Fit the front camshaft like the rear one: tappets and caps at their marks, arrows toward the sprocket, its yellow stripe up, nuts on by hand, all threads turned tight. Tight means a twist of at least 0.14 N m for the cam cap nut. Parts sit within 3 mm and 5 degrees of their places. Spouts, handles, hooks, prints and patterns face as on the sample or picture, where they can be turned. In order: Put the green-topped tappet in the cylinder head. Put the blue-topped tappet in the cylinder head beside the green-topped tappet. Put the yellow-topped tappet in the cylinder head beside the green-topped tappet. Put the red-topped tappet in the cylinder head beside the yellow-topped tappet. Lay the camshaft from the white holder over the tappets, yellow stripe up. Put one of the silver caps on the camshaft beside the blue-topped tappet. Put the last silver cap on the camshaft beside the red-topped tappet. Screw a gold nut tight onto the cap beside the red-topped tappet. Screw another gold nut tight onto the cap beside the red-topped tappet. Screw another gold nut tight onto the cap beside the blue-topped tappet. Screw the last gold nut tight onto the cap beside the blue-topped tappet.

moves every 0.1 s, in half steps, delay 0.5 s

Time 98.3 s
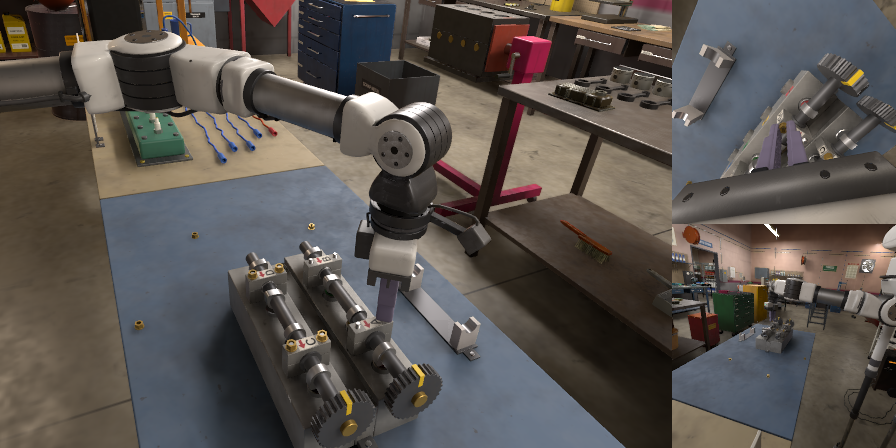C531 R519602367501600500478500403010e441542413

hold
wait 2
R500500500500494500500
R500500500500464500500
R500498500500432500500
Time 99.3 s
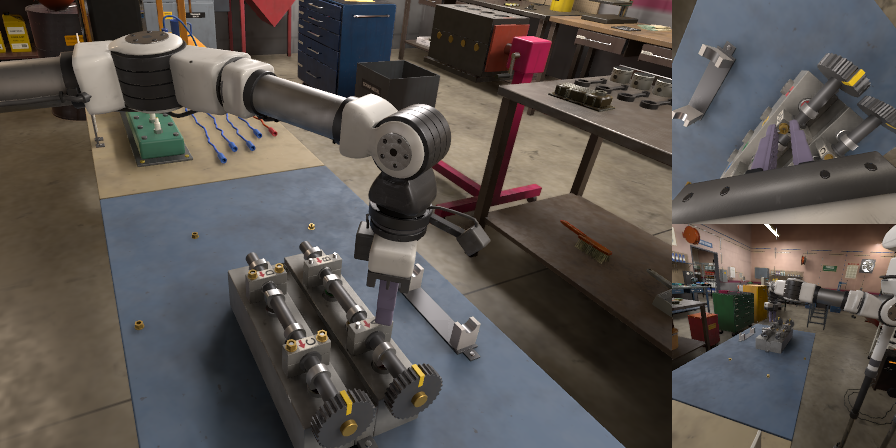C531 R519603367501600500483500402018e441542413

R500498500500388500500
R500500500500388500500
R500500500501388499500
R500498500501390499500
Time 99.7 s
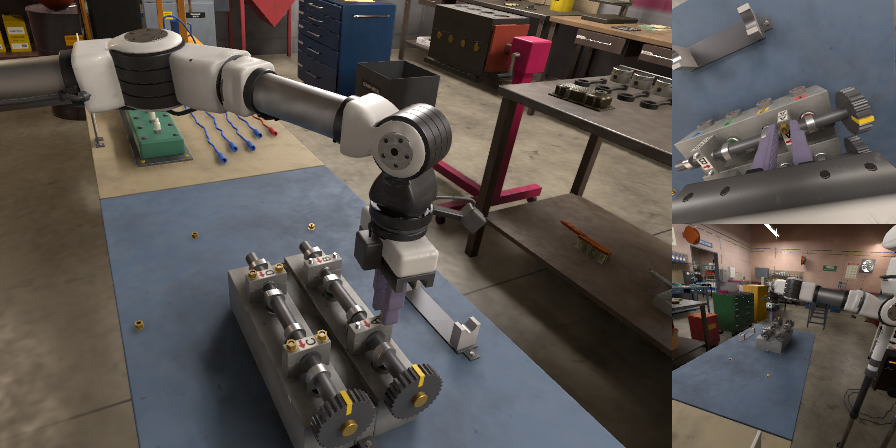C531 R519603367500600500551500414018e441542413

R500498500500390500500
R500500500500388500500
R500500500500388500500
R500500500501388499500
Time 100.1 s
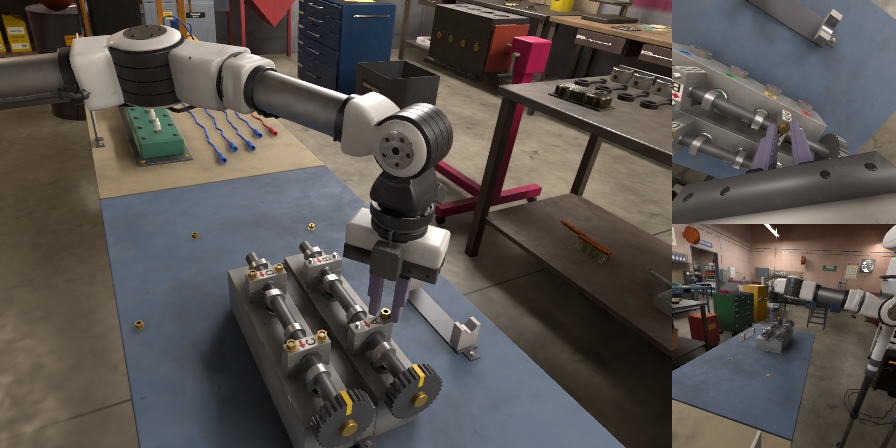C531 R519602367500600500598500480018e441540413

R500500500501388499500
R500500500500390500500
R500500500500390500500
R500500500501388499500
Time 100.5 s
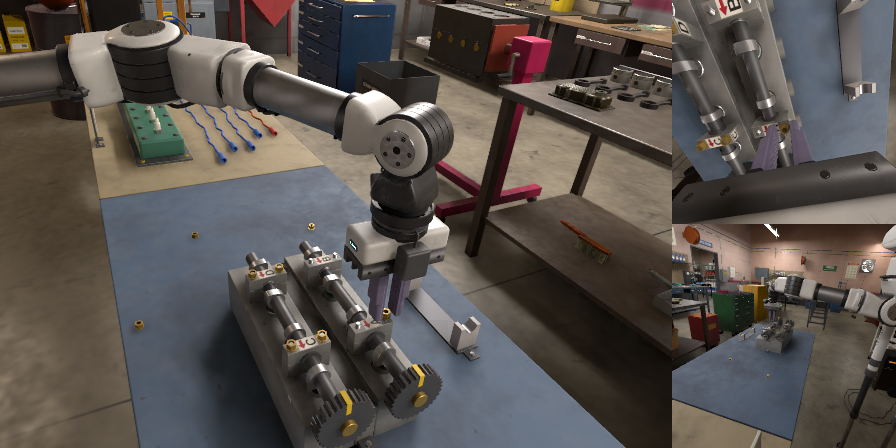C531 R519602367499600500581500559018e441539412

R500500500501388499500
R500500500501388499500
R500500500500388500500
R500500500500388500500
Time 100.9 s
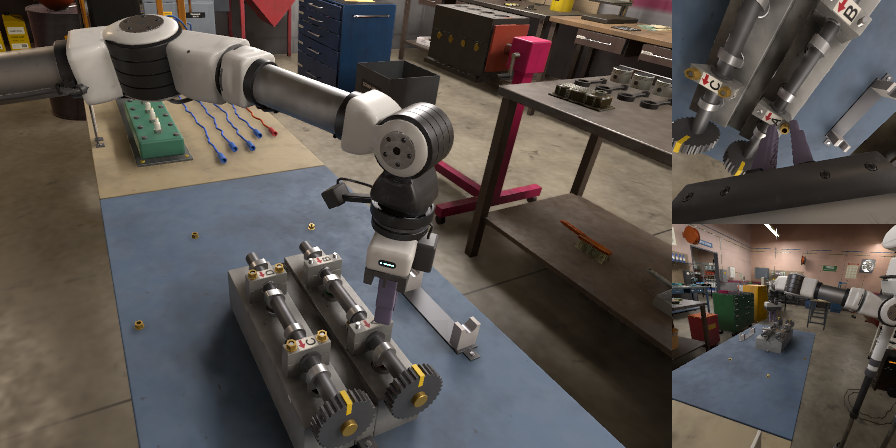C531 R519602367499600500510500599018e441537412

R500500503501388499500e497482497
R500500500501392499500
R500500500500400500500
R500500500500416500500
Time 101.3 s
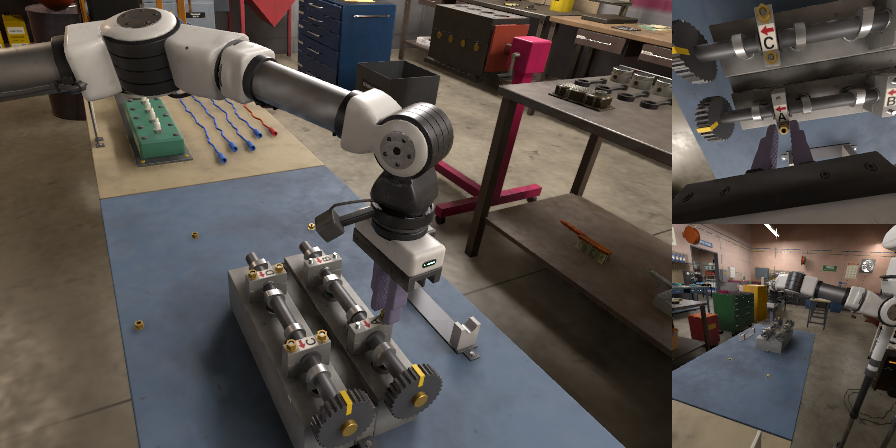C531 R519602367500600500433500574018e441535411

R500500500500450500500
R499500499500482500500
hold
hold
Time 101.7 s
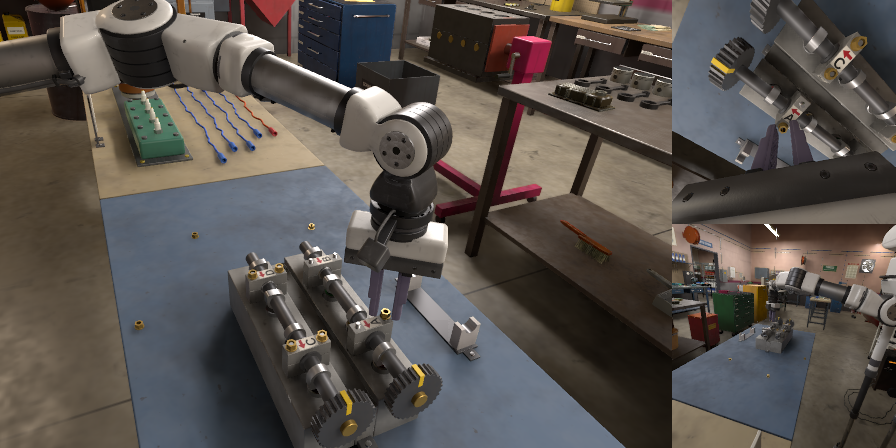C531 R519602367500600500400500502018e441532411

R500500500500500500483
hold
hold
hold
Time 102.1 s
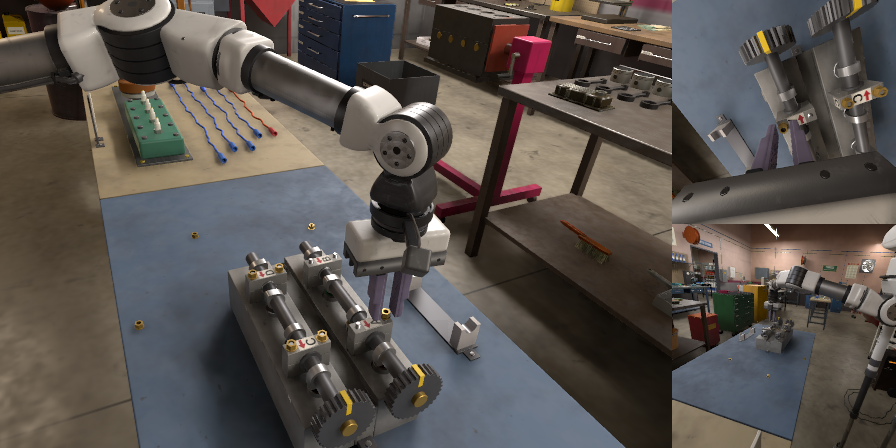C531 R519602367500600500404500471018e440532410

hold
hold
R500500500500508500500
R499500499500536500500
R499500499500568500500
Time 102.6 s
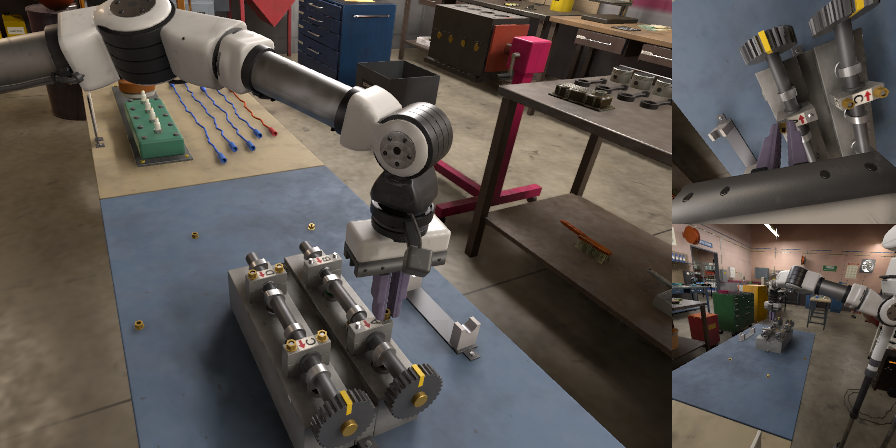C531 R520602367500600500405500470010e440532410

R499500499499594501500
R497500500499606501500
R497500500500612500500
R497500500499612501500
R497500500499612501500
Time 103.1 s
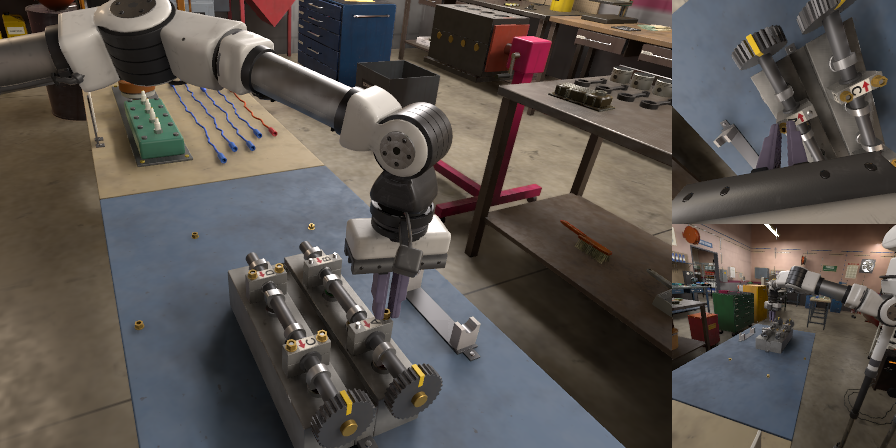C531 R520602367500600500400500496010e440532411

R497500500499612501500
R497500500500612503500
R497500500501612501500
R497500500500612503500
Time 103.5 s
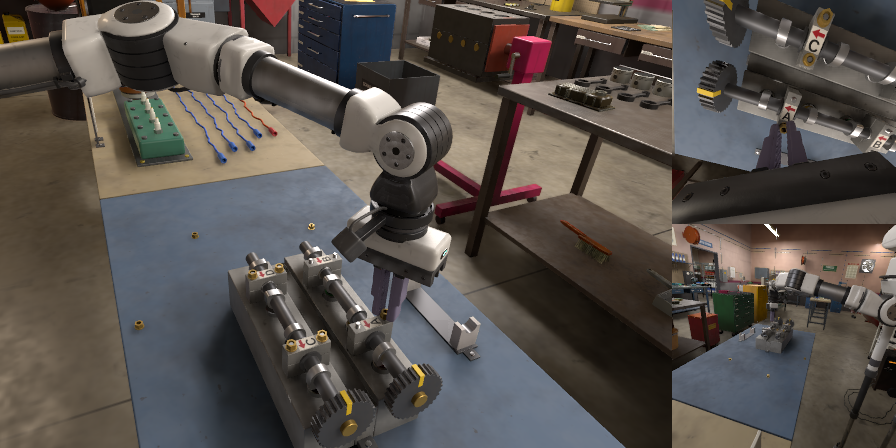C531 R520602367500600500428500570010e441535412

R497500500500612503500
R497500500501612501500
R499500501500612503500
R499500501500612503500
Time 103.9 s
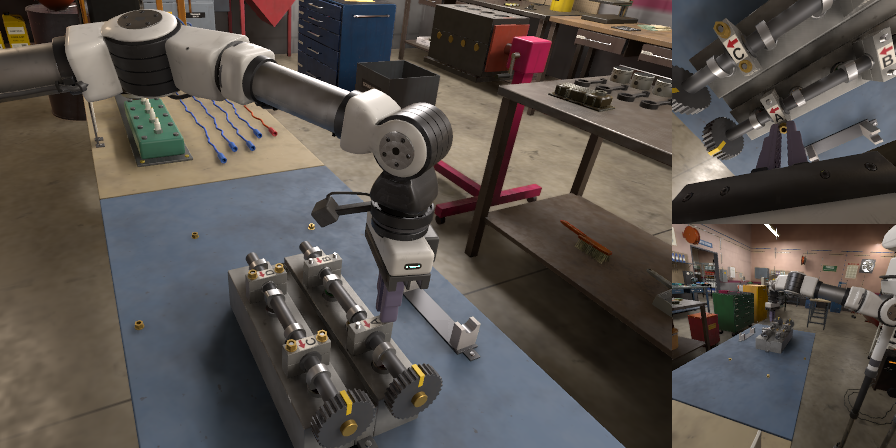C531 R520602367501600500504500600010e441537412

R499500501500612500500
R499500501500612500500
R499500501501612501500
R499500501500610503500
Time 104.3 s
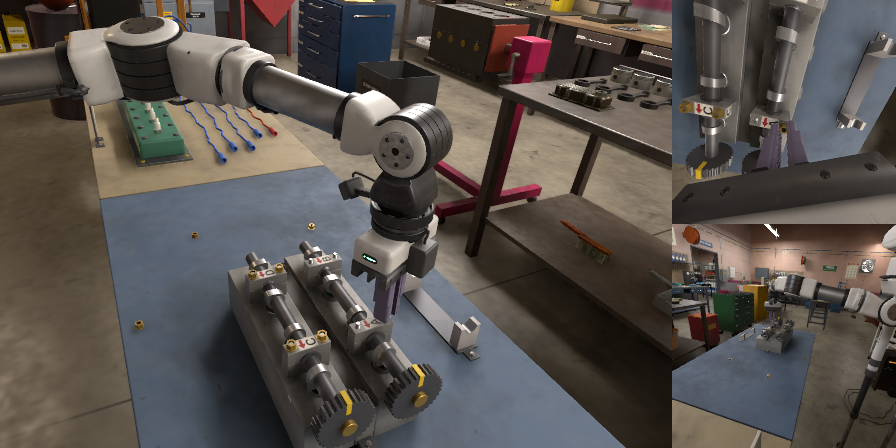C531 R520602367500600500577500564010e441539412

R499500501500610503500
R499500501501612501500
R499500501501612501500
R500500500501612501500
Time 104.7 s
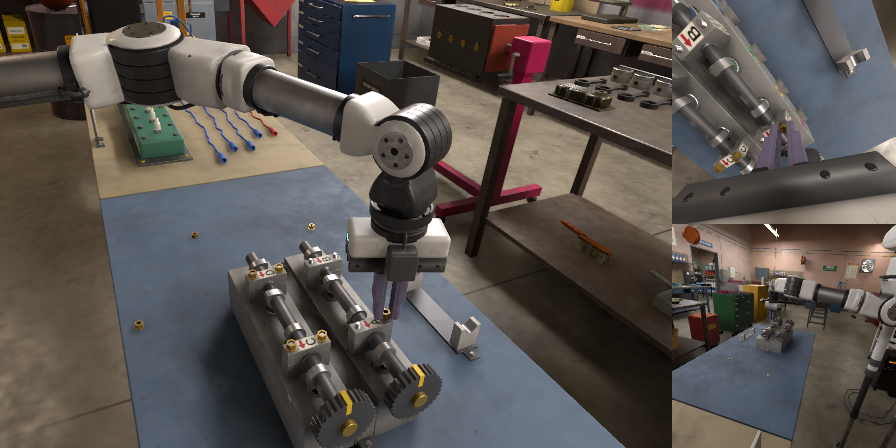C531 R520602367501600500599499485010e441540413

R500500500501610501500
R500500500501600501500
R500500500500584500500
R500500500500550500500
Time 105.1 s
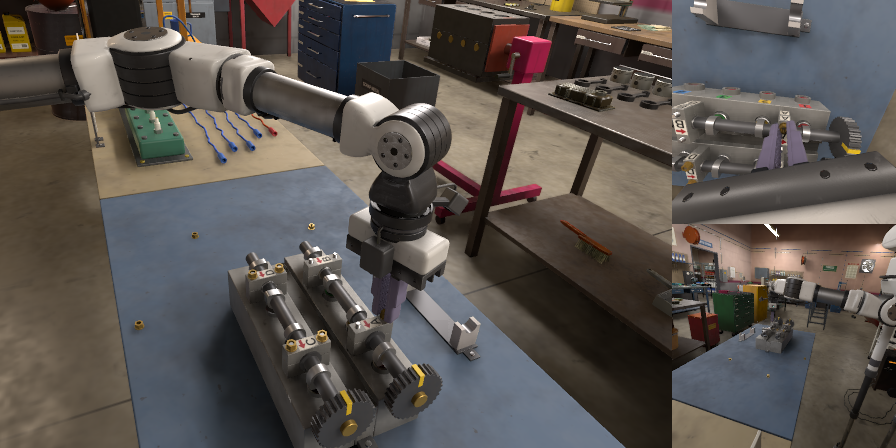C531 R519602367501600500556500417010e441542413

R500500500500518500500
hold
hold
R500500500500500500510
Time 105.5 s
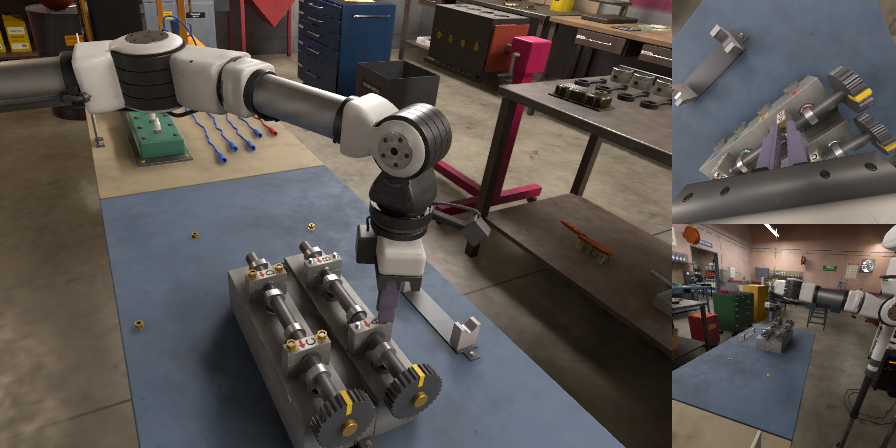C531 R519602367501600500485500401010e441543413

R500500500500500500508
hold
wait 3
R500500500500494500500
R500500500500464500500
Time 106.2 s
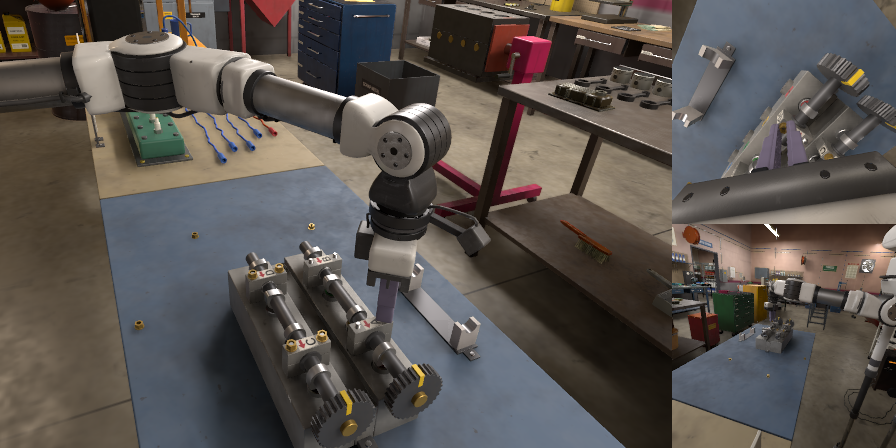C531 R519602367501600500477500403010e441543413

R500500500500432500500
R500500500500408500500
R500500500500394500500
R500500500500390500500
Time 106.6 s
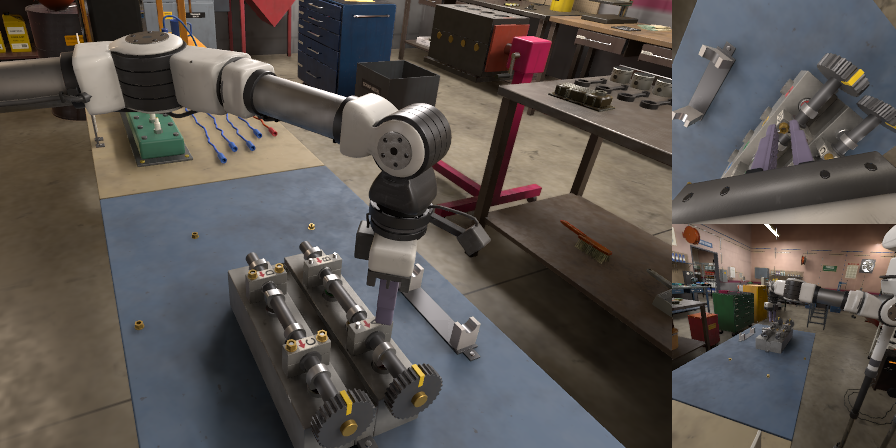C531 R519602367501600500479500402018e441543413

R500500500500388500500
R500500500500388500500
R500500500500388500500
R500500500500388500500
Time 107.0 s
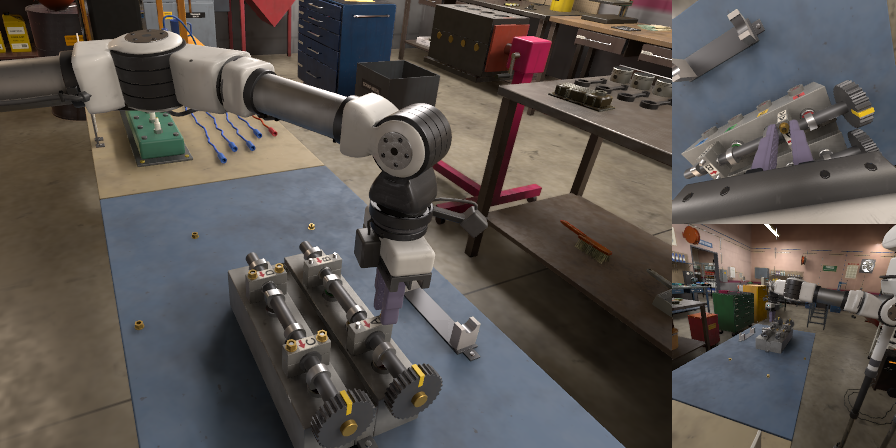C531 R519603367500600500542500409018e441542413

R500498500501390499500
R500498500501390499500
R500500500500388500500
R499502501500388500500
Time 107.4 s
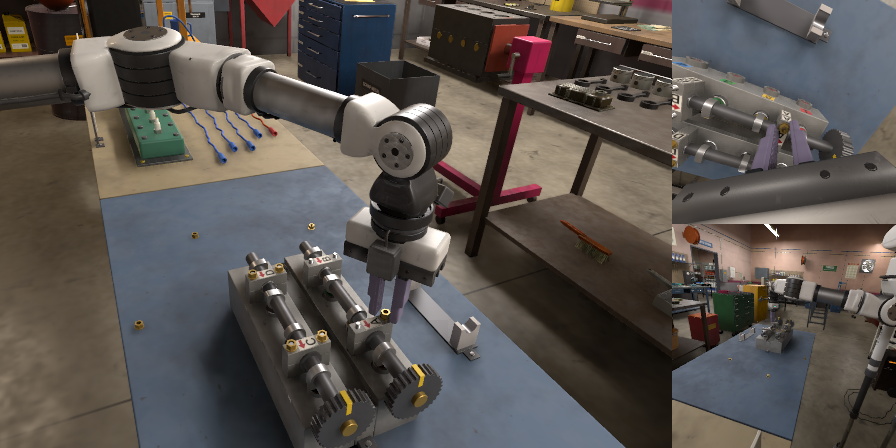C531 R519603367500600500595500470018e441541413

R499500501500388500500
R500500500500388500500
R501500501501388499500
R500500500501390499500
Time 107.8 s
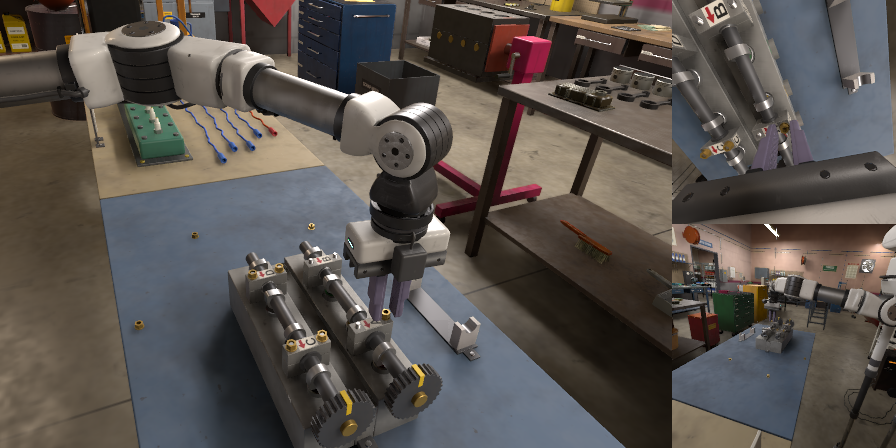C531 R519602367500600500586500550018e441539412

R500500500500390500500
R500500500500388500500
R500500500501388499500
R500500500501388499500e497482497
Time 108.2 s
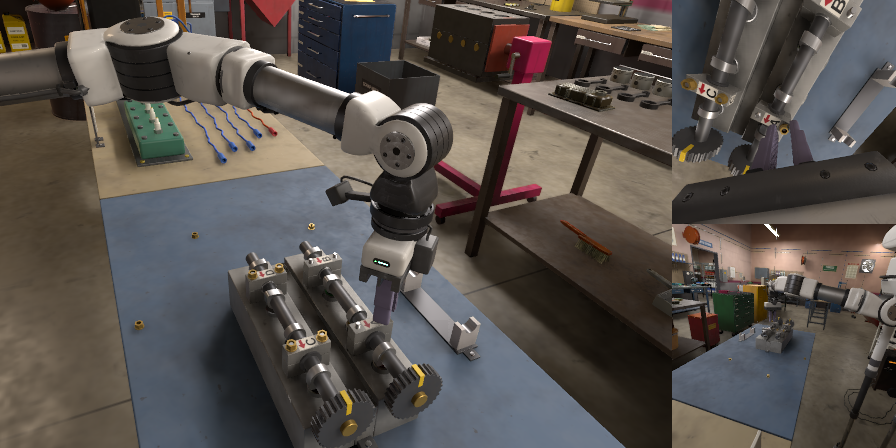C531 R519603367500600500520500598018e441538412

R500500500500388500500
R500500500500390500500
R500500500500392500500
R500498500501400499500
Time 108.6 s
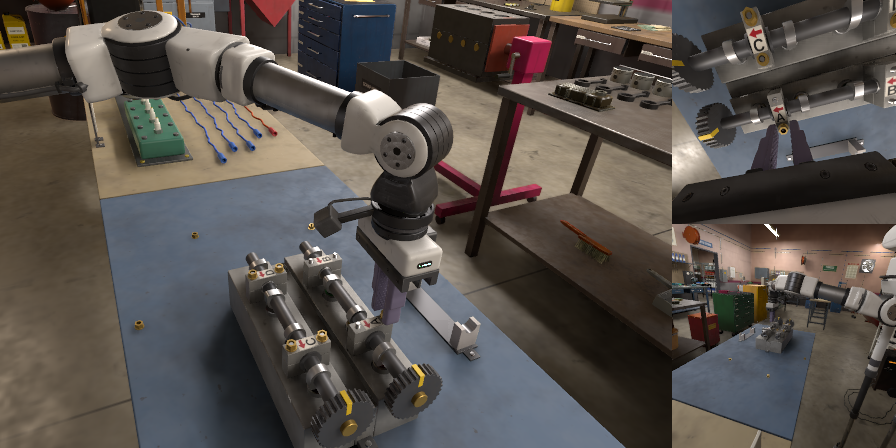C531 R519603367500600500441500581018e441536412

R500500500501414499500
R500500500500448500500
R500500500
hold
